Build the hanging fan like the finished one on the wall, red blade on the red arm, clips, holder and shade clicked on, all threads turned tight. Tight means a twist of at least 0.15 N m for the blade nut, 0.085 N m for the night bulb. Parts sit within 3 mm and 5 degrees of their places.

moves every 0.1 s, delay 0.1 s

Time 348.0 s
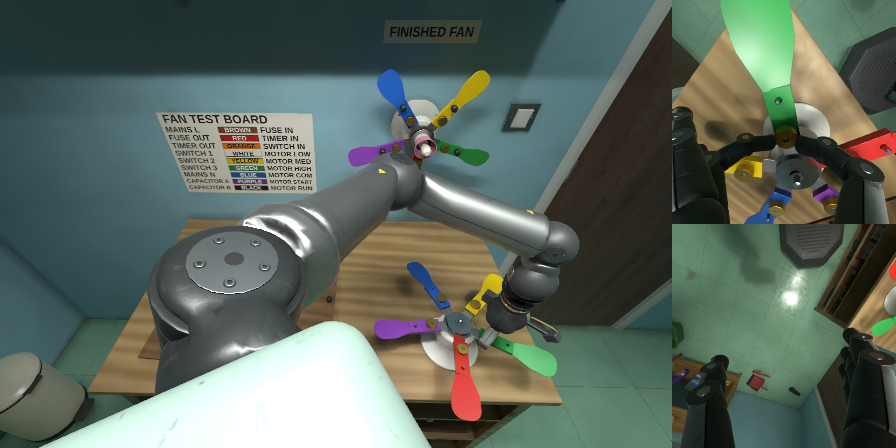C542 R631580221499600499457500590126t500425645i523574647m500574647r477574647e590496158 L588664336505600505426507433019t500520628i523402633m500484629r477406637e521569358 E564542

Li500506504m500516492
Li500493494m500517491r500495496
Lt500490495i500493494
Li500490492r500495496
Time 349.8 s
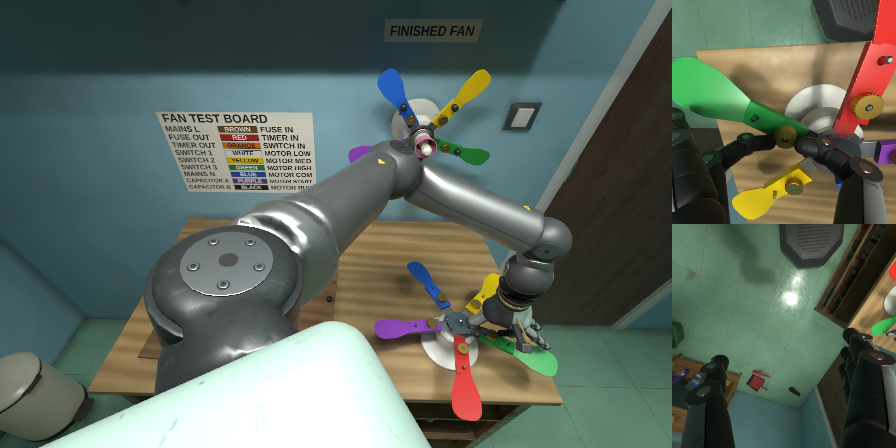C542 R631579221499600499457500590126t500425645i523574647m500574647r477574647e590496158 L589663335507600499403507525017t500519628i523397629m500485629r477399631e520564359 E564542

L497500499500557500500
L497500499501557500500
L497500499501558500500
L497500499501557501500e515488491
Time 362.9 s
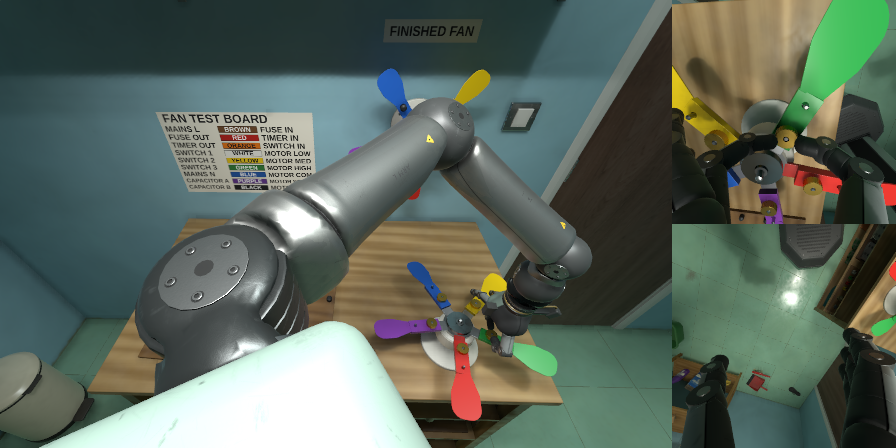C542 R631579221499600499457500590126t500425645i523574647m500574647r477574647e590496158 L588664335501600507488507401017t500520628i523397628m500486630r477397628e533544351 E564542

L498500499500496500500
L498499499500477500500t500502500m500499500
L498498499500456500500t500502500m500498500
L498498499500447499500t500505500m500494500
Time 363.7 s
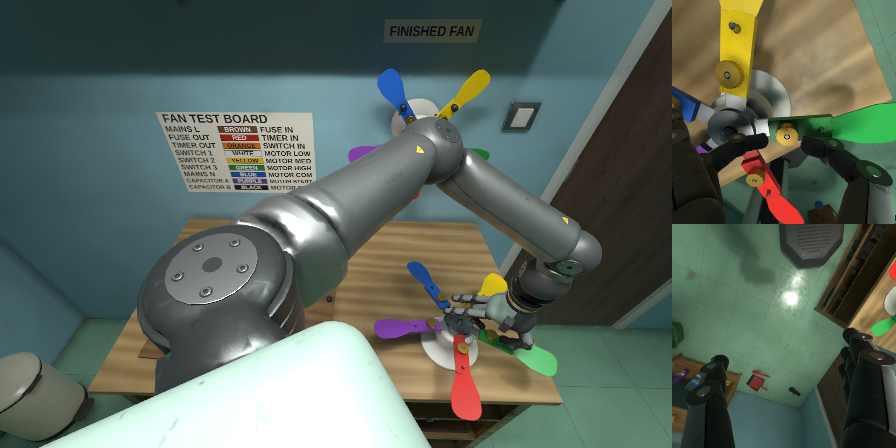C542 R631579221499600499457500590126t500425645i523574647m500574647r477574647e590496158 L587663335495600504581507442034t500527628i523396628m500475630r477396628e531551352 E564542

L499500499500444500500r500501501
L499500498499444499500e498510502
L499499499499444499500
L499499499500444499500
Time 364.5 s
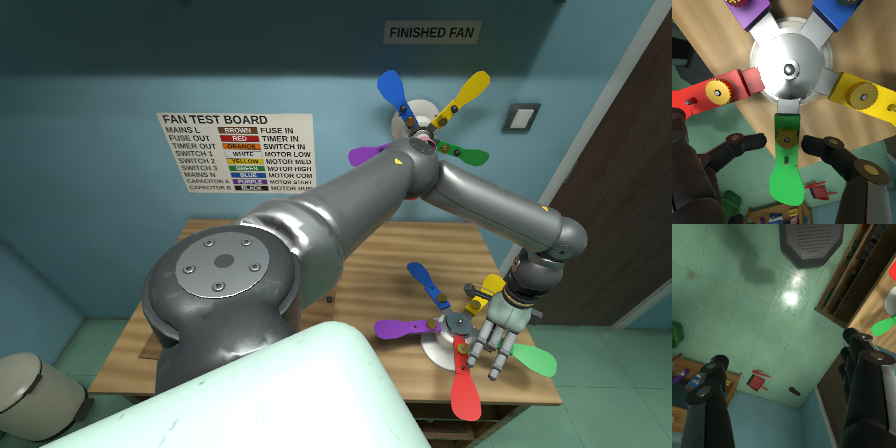C542 R631580221499600499457500590126t500425645i523574647m500574647r477574647e590496158 L587664334496600494549507587035t500527629i523397629m500474630r477397629e526561356 E564542

L500499500500444500500
L500499500499444500500
L500500500499445499500
L499500500500444499500e494509502
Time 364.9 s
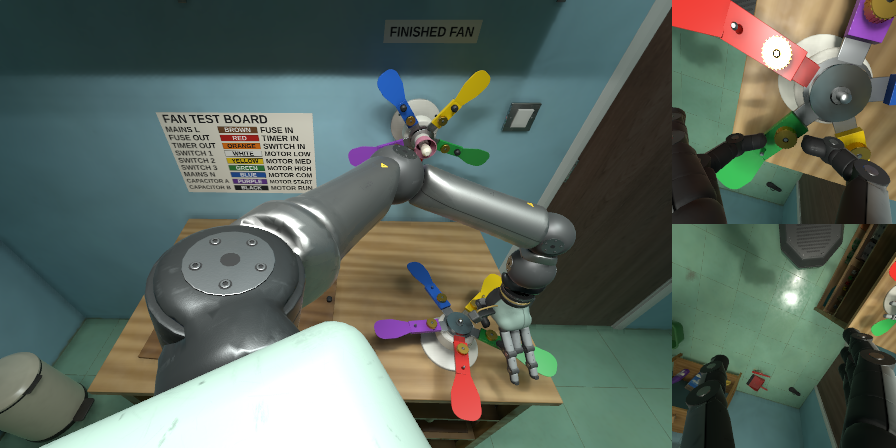C542 R631580221499600499457500590126t500425645i523574647m500574647r477574647e590496158 L588664334502600493468507594035t500527629i523397629m500474630r477397629e521566358 E564542

L499499500500443500500
L500499500499443500500
L500500500500444499500e501503499
L499499500500444499500e504496499
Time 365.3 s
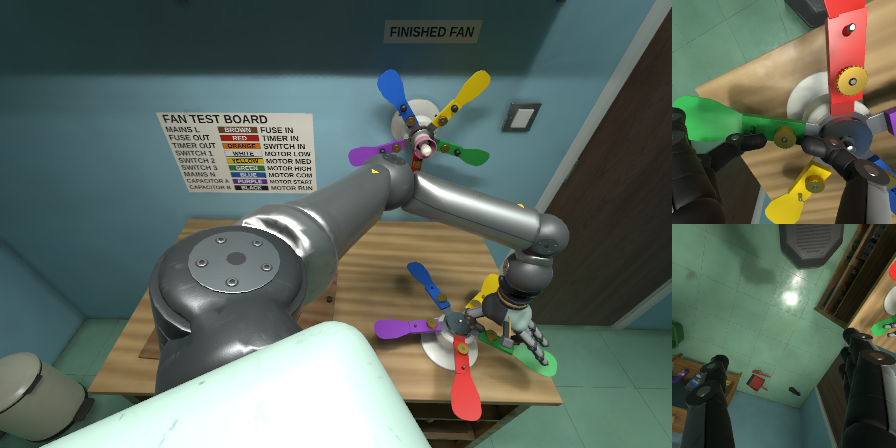C542 R631580221499600499457500590126t500425645i523574647m500574647r477574647e590496158 L589664335506600497408507538035t500527629i523397629m500474630r477397629e518570359 E564542

L499498500500444499500e506494498
L499500501499445500500e509493496
L499501501499449500500
L499501501500467499500
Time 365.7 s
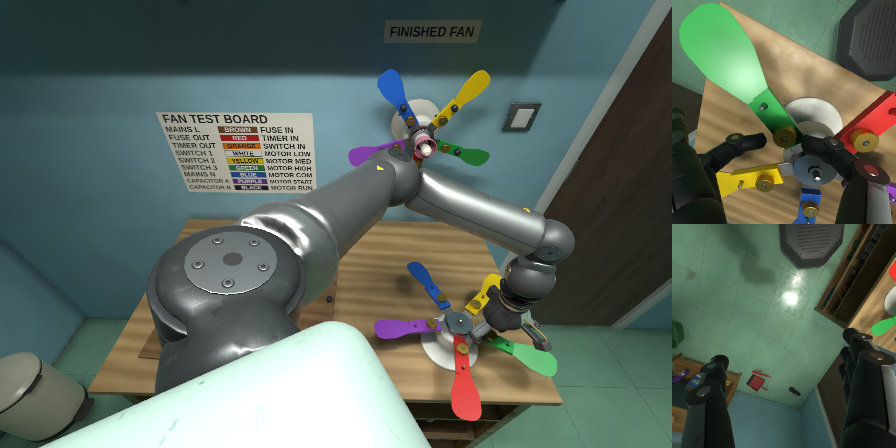C542 R631580221499600499457500590126t500425645i523574647m500574647r477574647e590496158 L589664335506600503410507458035t500527629i523397629m500474630r477397629e520568359 E564542

L498503499500489500500
L499500500500498500500
hold
hold
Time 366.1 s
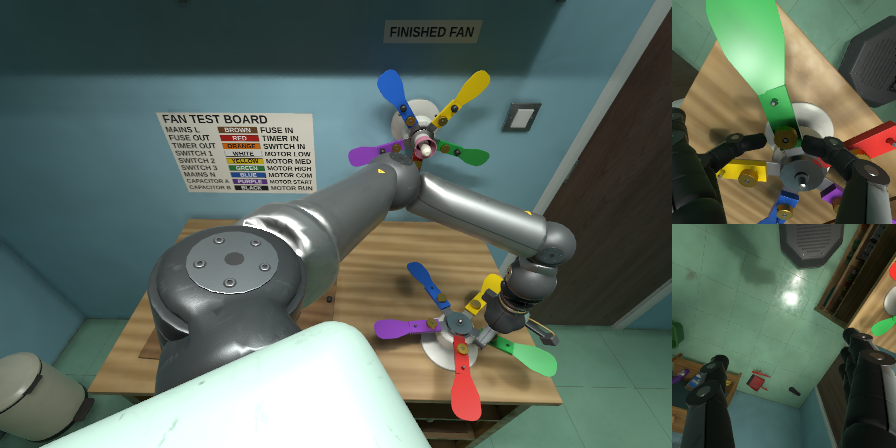C542 R631580221499600499457500590126t500425645i523574647m500574647r477574647e590496158 L589665336505600504420507441035t500527629i523397629m500474630r477397629e520569358 E564542

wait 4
L499499499500501500500t500496500m500503500
Lt500493500m500507500
L499499499500501500500t500490500m500510500
Lt500499499i500501501m500503499
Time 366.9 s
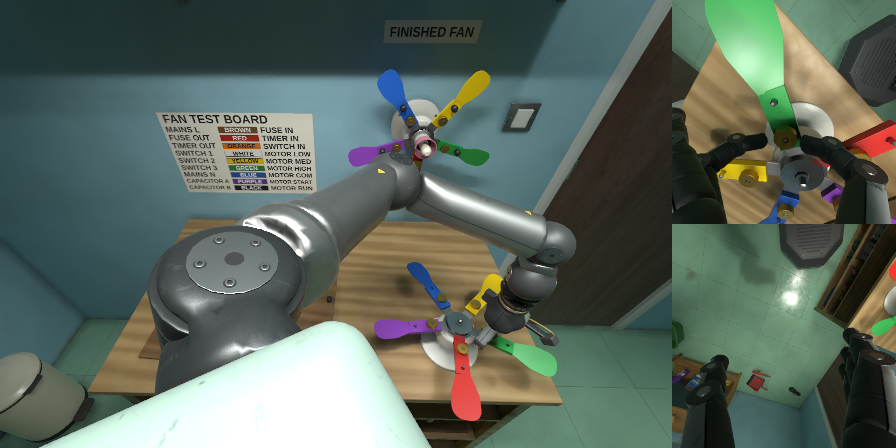C542 R631580221499600499457500590126t500425645i523574647m500574647r477574647e590496158 L589665336505600504419507442031t500525629i523397629m500477630r477397629e520569358 E564542

Lt500495497i500503503m500509495r500503502
Lt500491494i500505504m500515491r500506505
Lt500486493i500506505m500520488r500507505
Li500506505m500517491r500506505
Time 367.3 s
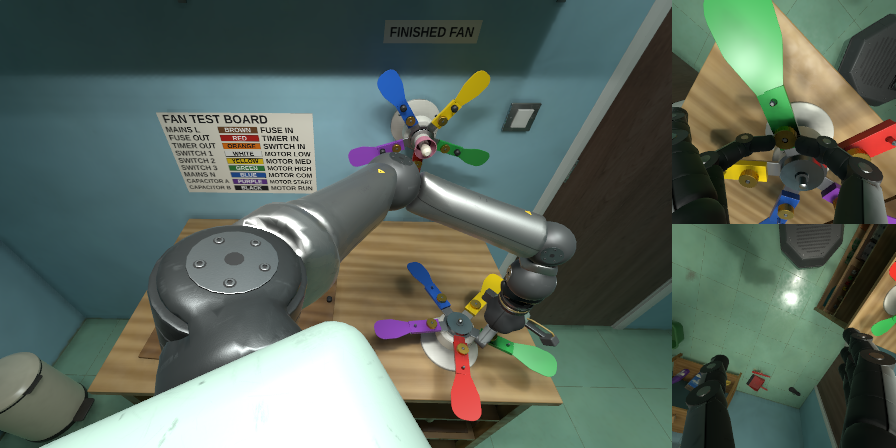C542 R631580221499600499457500590126t500425645i523574647m500574647r477574647e590496158 L589665335505600504419507442018t500520628i523400631m500484628r477400631e520569358 E564542

Lt500486493i500506505m500520489r500506505
Lt500486493i500507505r500507505
Lt500485492i500507505m500521488
Li500507504r500507504
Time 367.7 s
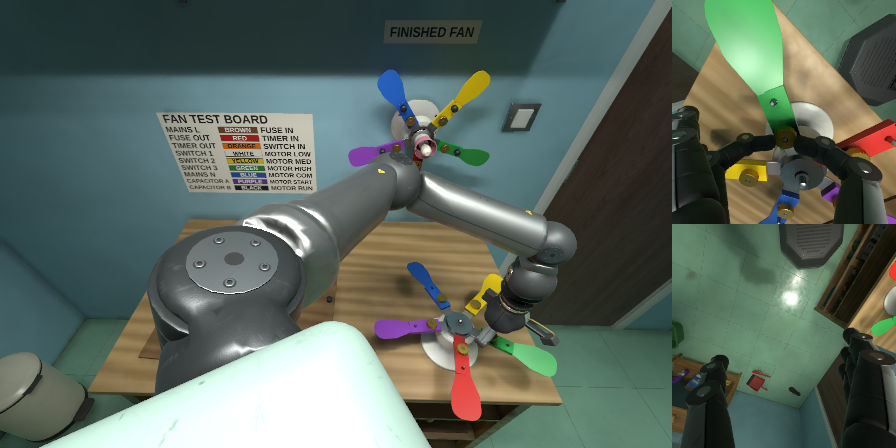C542 R631580221499600499457500590126t500425645i523574647m500574647r477574647e590496158 L589665336505600504419507442017t500519628i523407637m500484629r477407637e521569358 E564542

Li500493495r500492494
Li500488491r500487491
Li500487490r500487490
Li500491493r500491492
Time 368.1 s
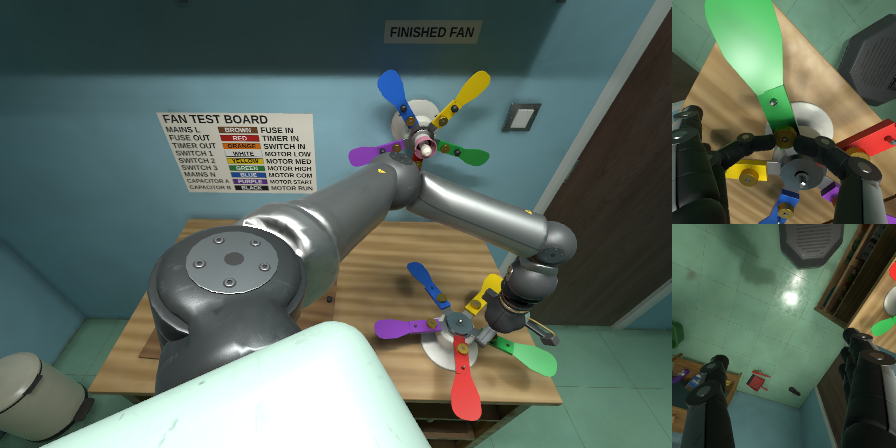C542 R631580221499600499457500590126t500425645i523574647m500574647r477574647e590496158 L589664336505600504419507442017t500519629i523405636m500484629r477405636e521569358 E564542

hold
hold
Lr500499499
hold
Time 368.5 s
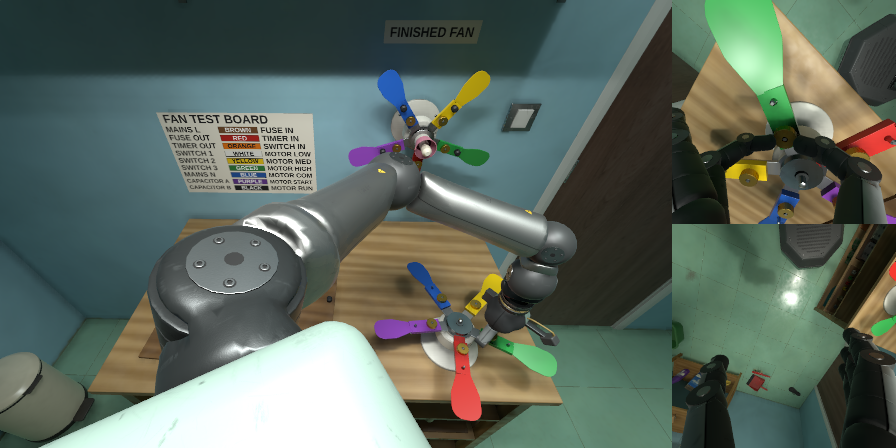C542 R631580221499600499457500590126t500425645i523574647m500574647r477574647e590496158 L589664336505600504419507442017t500519629i523396628m500484629r477397628e521569358 E564542

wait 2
L499501499501523500500e501494501
L499501499501546500500
L499501498500555500500
L499501498500557500500e501491501
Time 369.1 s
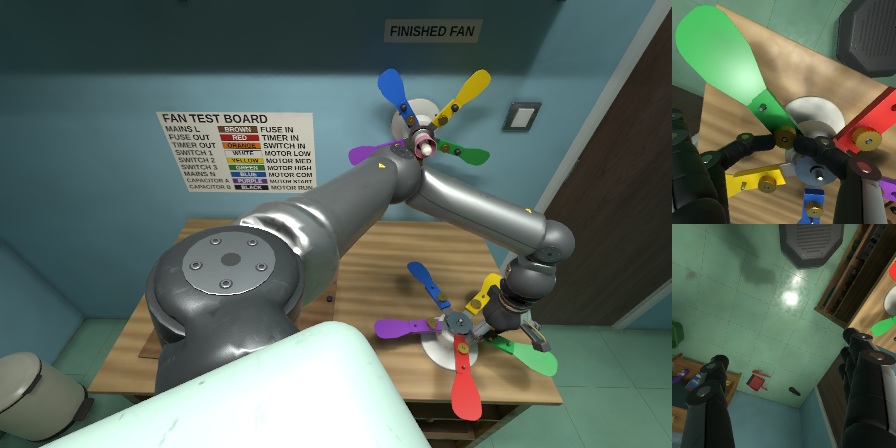C542 R631579221499600499457500590126t500425645i523574647m500574647r477574647e590496158 L589664335507600502402507481017t500519629i523396628m500484629r477397628e520566359 E564542

L498501497500557501500
L498501497500557501500
L498501497500556501500e509489496
L497501497501557500500
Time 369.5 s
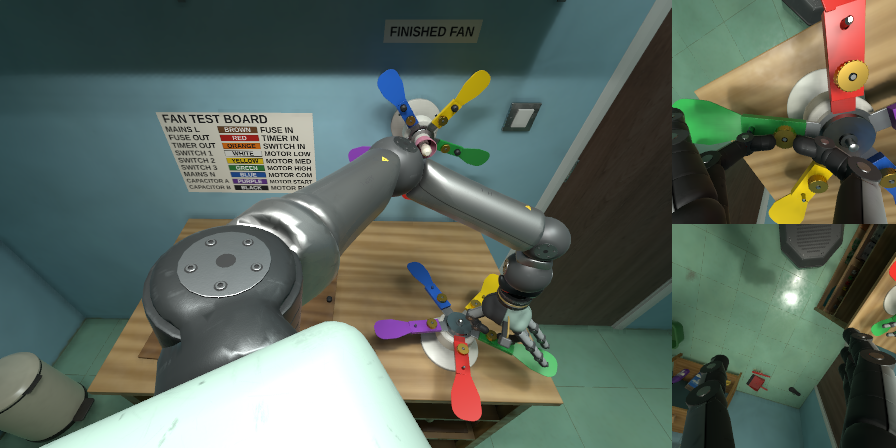C542 R631580221499600499457500590126t500425645i523574647m500574647r477574647e590496158 L589664335505600496420507560017t500518629i523396628m500484629r477397628e521562359 E564542

L496501497501556500500
L496501497500556501500
L496501498500556501500e516489491
L496501498501557501500e516487489
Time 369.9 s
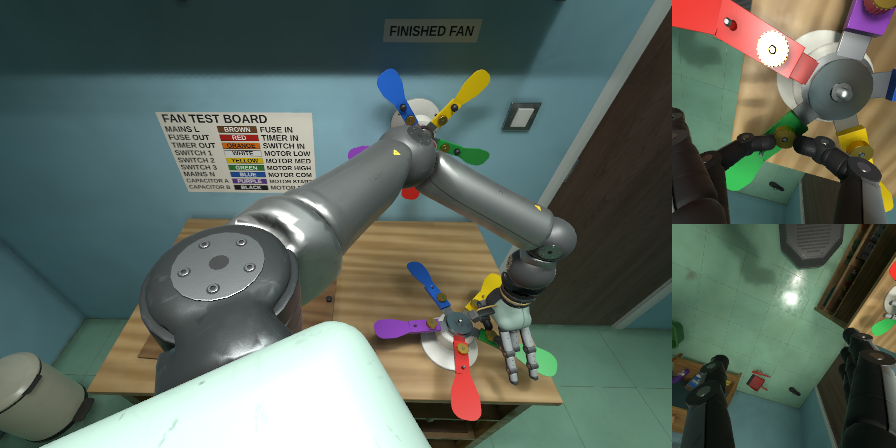C542 R631580221499600499457500590126t500425645i523574647m500574647r477574647e590496158 L588664334501600493491507599017t500519629i523396628m500484629r477397628e524557357 E564542

L495501499501557501500e516488489
L495501499501556501500e516488489
L495501500500555501500
L495501500500556501500e511496492
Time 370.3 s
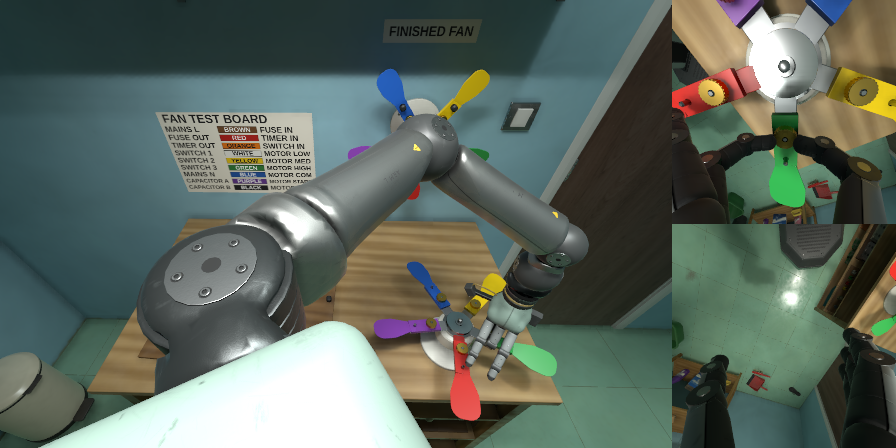C542 R631580221499600499457500590126t500425645i523574647m500574647r477574647e590496158 L588665334495600495568507573017t500519629i523396628m500485629r477397628e530551353 E564542

L496501501501556501500e510498493
L496501501501556501500e508500494
L496501501501557501500e507498494
L496501501500557501500e504499497
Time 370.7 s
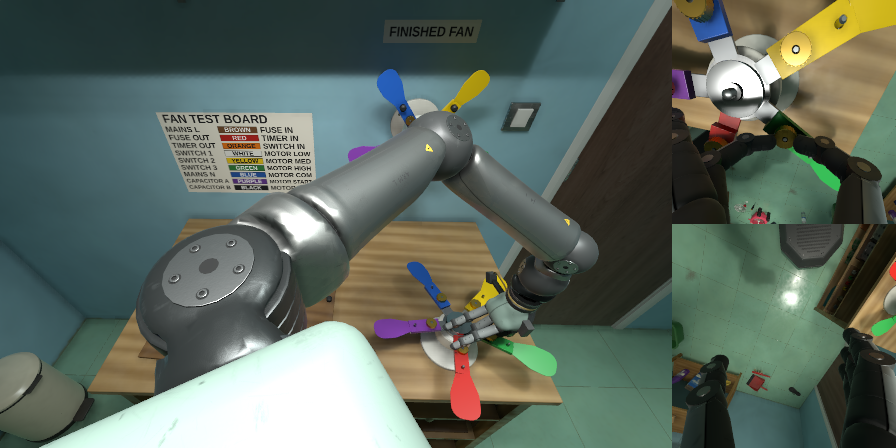C542 R631580221499600499457500590126t500425645i523574647m500574647r477574647e590496158 L588664334493600500600507499017t500519629i523396628m500484629r477397628e533549351 E564542

L497501502500556501500e502501499
L497501502501556501500e501501500
L498501501501556500500e499502501
L498501501501557501500e498501503
